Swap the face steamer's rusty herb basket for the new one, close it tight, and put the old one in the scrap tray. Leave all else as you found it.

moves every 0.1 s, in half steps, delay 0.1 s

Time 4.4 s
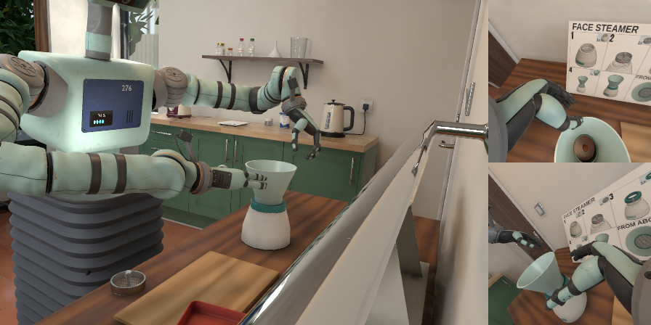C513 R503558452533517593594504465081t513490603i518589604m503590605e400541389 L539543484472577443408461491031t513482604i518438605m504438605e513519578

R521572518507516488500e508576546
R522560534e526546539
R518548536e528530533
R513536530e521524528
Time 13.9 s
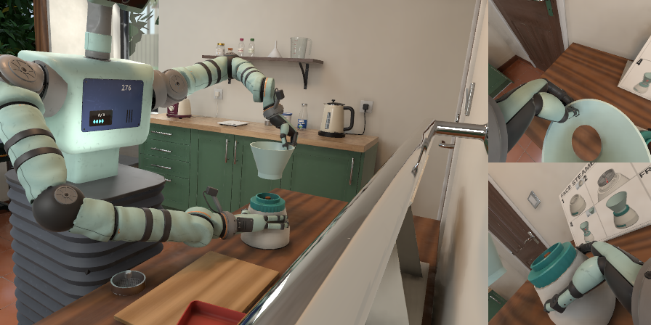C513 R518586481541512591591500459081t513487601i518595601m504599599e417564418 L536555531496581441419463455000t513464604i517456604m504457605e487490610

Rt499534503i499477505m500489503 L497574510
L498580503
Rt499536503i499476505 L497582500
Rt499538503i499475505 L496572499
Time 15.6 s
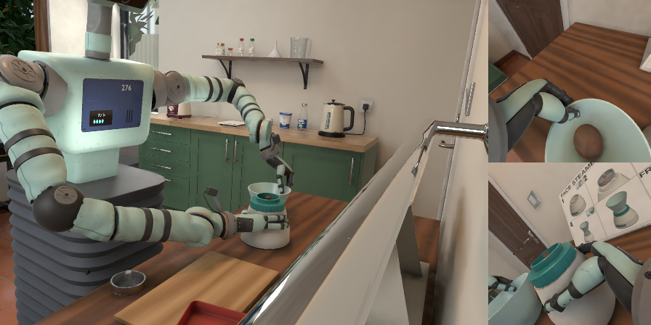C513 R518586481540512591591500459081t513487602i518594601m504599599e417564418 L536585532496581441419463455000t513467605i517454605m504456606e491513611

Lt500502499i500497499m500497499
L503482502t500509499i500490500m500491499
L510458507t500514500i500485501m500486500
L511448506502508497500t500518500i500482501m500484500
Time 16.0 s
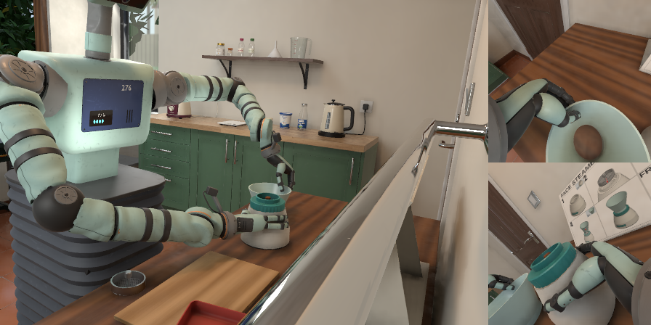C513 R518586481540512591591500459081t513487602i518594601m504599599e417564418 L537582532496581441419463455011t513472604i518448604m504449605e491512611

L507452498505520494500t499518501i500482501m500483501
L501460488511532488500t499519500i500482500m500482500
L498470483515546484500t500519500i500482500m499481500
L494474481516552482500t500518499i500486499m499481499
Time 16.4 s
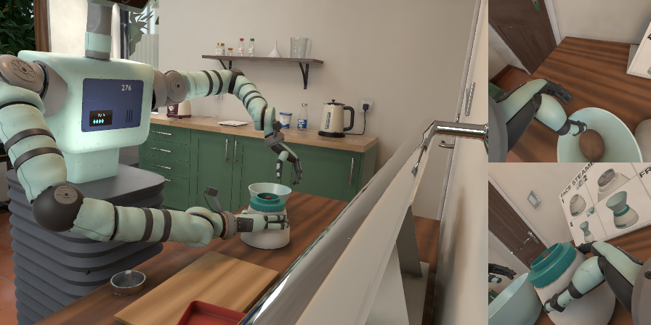C513 R518586481540512591591500459081t513487602i518594601m504599599e417564418 L538573531490585449407473473062t512497605i518421606m504424606e491503610

L493476480516554482500t500513499i500491499m500486500
L491476478517554480500i500495499
Rt499539502m500488503 L489476477517554480500t500503499m500497500
L491476476517554480500
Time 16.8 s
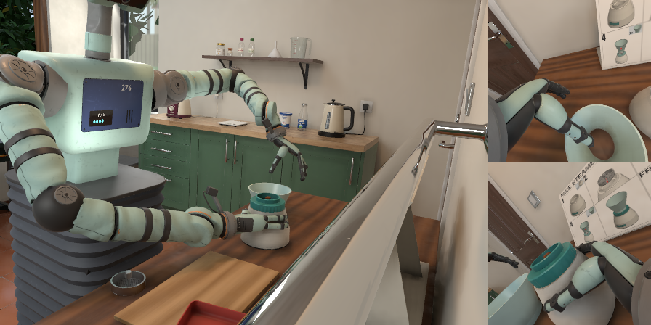C513 R518586481540512591591500459081t513487602i518594601m504599599e417564418 L536568527485593466401488511081t512510603i518411604m504411606e491502610

L489476477518554483500
L489478477518554483500
L489480477517556480500
L488484476517556480500
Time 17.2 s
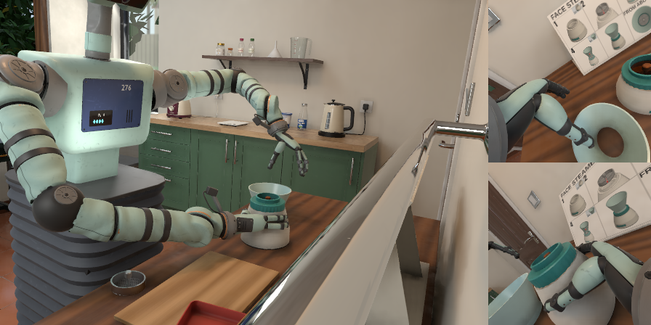C513 R518586481540512591591500459081t513487602i518594601m504599599e417564418 L535564522489598485413498549081t512511603i518411604m503410605e493503608

L488486476516554482500
L487486473515554484500
L486486472511556486500
L487490470507558490500
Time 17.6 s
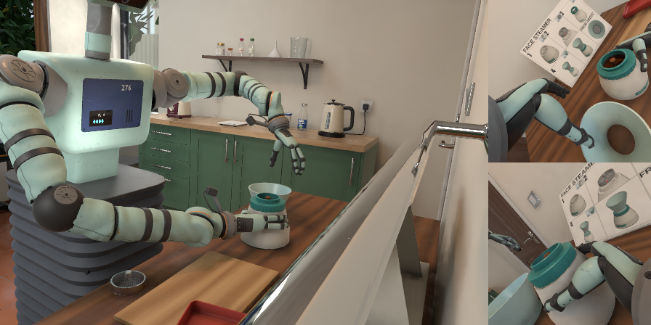C513 R518586481540512591591500459081t513487602i518594601m504599599e417564418 L533562517497600498436500577081t512511603i518411604m503410605e495506606

L485492469502558497500
L485494466500560500500
L485498466500560500500
L485500466500560500500
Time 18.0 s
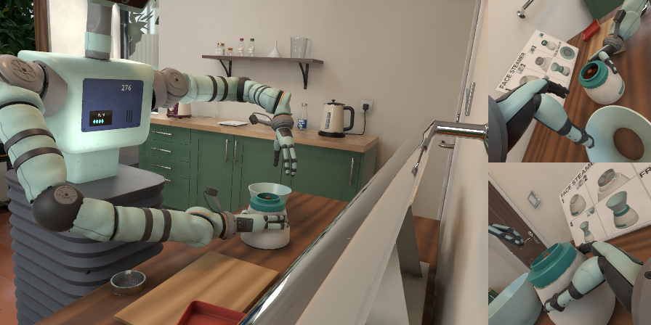C513 R518586481540512591591500459081t513487602i518594601m504599599e417564418 L530562510499600501482499598081t512511603i518411604m503410605e501513600

L485502466500560500500
L485504466498560499500
L485504466498560499500
L485504466500560500500
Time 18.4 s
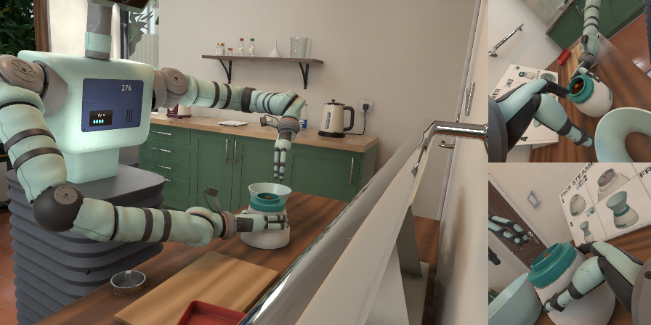C513 R518586481540512591591500459081t513487602i518594601m504599599e417564418 L527563502500600500527500596081t512511603i518411604m503410605e507522590

L485504464500560500500
L485504464501560498500
L483504465501560498500
L483504465500558500500
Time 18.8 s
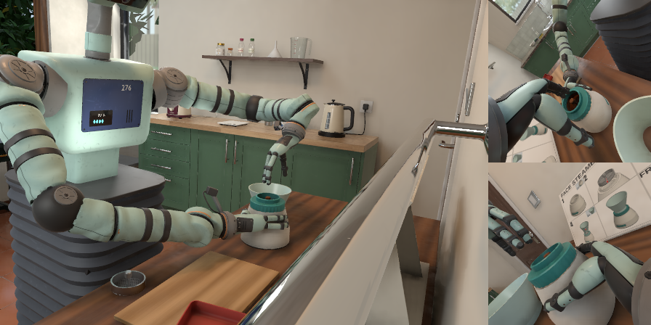C513 R518586481540512591591500459081t513487602i518594601m504599599e417564418 L525564495500600500563500578081t512511603i518411604m503410605e511526579

L483504465500558500500
L485504466501560498500
L486504465501560498500
L487504468500552500500
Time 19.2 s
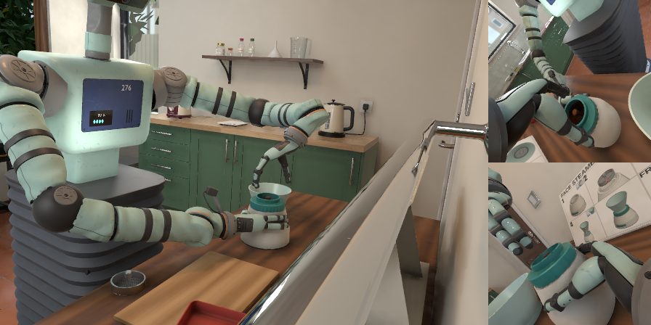C513 R518586481540512591591500459081t513487602i518594601m504599599e417564418 L521566487500600500593500536081t512511603i518411604m503410605e515527558

L488502476500540500500
L491500486500528497500
L494498491500516497500
L496498495500508500500
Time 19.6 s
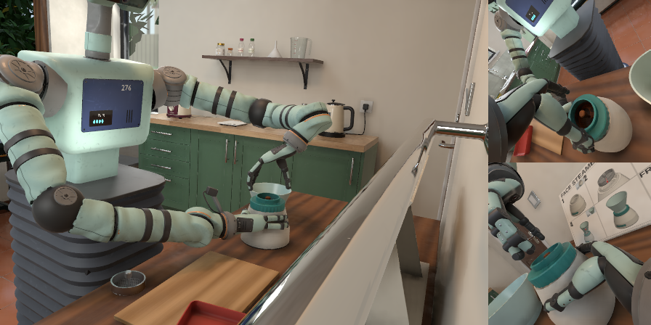C513 R518586481540512591591500459081t513487602i519594601m504599599e417564418 L520567483500600500599500515081t512511603i518411604m503410605e515527550

L497498498500504500500
hold
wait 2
Lt500501500i500498499
Lt500506498i500492497m500496498
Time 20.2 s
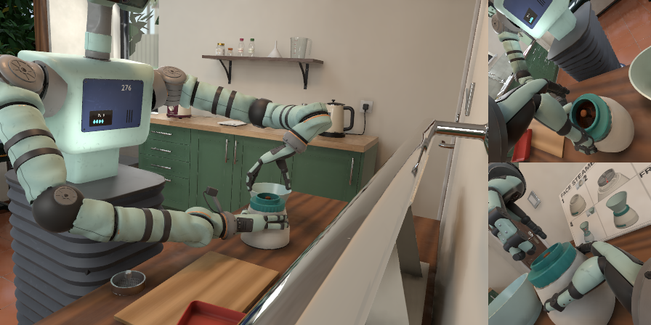C513 R518586481540512591591500459081t513487602i519594601m504599599e417564418 L520567482500600500599500512081t512511603i518411604m503410605e515527549

Lt500513493i500485491m500488493
Lt500517488i500481487m500484489
Lt499514489i500485489m500484489
Lt499508492i500489490m500489491
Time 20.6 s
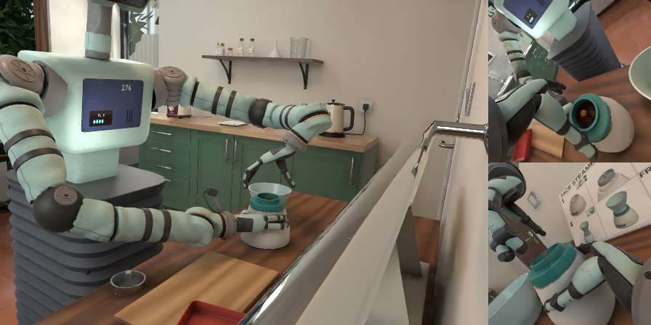C513 R518586481540512591591500459081t513487602i519594601m504599599e417564418 L520567482500600500599500512081t512528593i518394594m503395595e515527549

Li500496495
Lt501502498i500499498m500498498
Rt497538502m501488503 Lt501500500i500502502m500500501
L498506503500508500500t501495505i500507506m500507505
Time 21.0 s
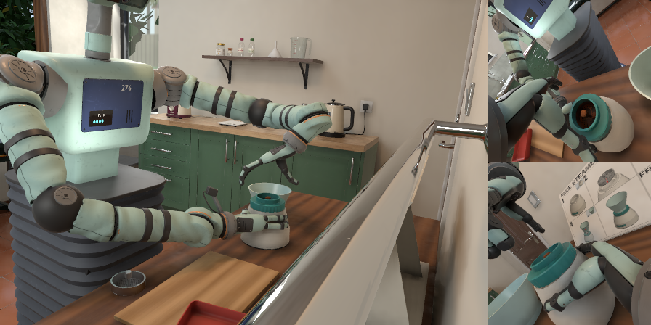C513 R518586481540512591591500459081t513487602i519594601m504599599e417564418 L520567482500600500599500512081t512531589i518390590m503389591e515527549

L498518503500520500500t500490508i500512509m500512509
L498526503500526500500t500489508i500512508m500513509
L499528504500526500500i500506504m500505504
L498526503500526500500t500495503i500504502m500504502
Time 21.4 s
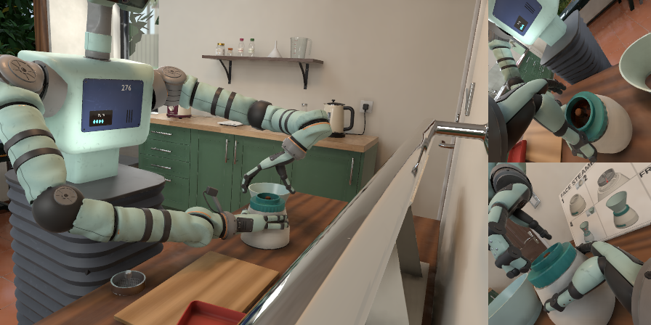C513 R518586481540512591591500459081t513487602i519594601m504599599e417564418 L520573483500600500600500495081t513520598i518402599m503402600e515529545

L499520502501524498500t500500501i501500500m500501500
L499516502501522498500t500499500i500507503m500506502
L499516502500522500500t500505497i500501501m500501501
L497512500500518500500t500499500
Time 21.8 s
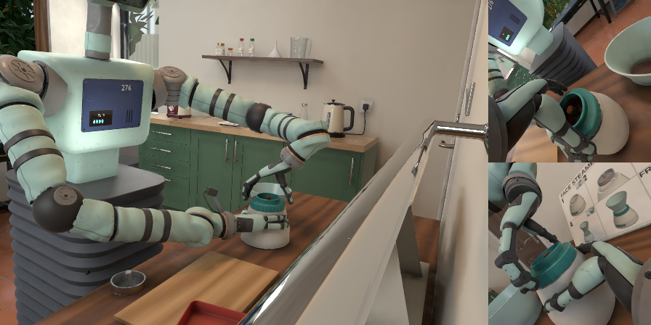C513 R518586481540512591591500459081t513487602i519594601m504599599e417564418 L520577483499600500597501477081t513519599i518406601m503405601e514530541

Lt500491503i500503501m500501500
Lt501477506i500512503m500507501
Lt500499501i500499500m501500500
Lt500509497i500493498m500497500
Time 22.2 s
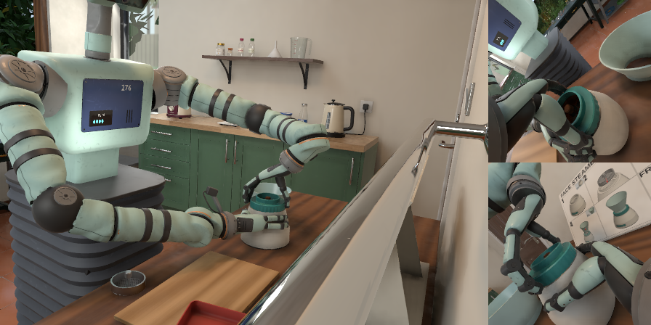C513 R518586481540512591591500459081t513487602i519594601m504599599e417564418 L520578483500600500596500474081t513510602i518410602m503408602e514530540

L497498500t500509497m500501502
Li500497498
L498500499500498500500i500499499m500504502
Lm500504502
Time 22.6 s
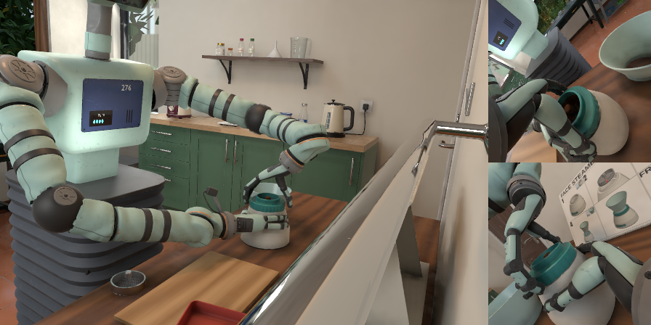C513 R518586481540512591591500459081t513487602i519594601m504599599e417564418 L520578483500600500597500474081t513518599i518404600m504408604e514530540

L497498498m500504501
L497496498498498499500m500504501
L497496498500496500500m500506500
L497496498500492500500t500498501i500501500m500501500
